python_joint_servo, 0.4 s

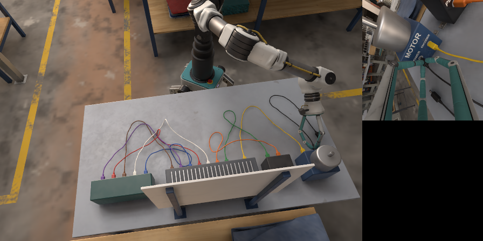R joints -55 138 43 75 -122 64 100, 788 -522 60, 47 -65 -60, -35 48 -80, 6, tips 0 -2 196, 11 8 199, -10 6 200. Torso joints 219. Base. Camera 506 -1121 1039, -27 40 -87, 88 47 -6
arm.servo_j([-0.965, 2.414, 0.745, 1.306, -2.122, 1.125, 1.744])
arm.gripper.move(0.006)
arm.move_thumb(0.000, -0.002, 0.196)
arm.move_index(0.011, 0.008, 0.199)
arm.move_middle(-0.010, 0.006, 0.200)
torso.move(0.219)
base.move(0.000, 0.000, 0.000)

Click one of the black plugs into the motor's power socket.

arm.servo_j([-0.990, 2.395, 0.774, 1.266, -2.133, 1.110, 1.704])
arm.gripper.move(0.035)
arm.move_thumb(0.000, 0.009, 0.191)
arm.move_index(-0.029, -0.009, 0.178)
arm.move_middle(0.031, -0.008, 0.178)
torso.move(0.220)
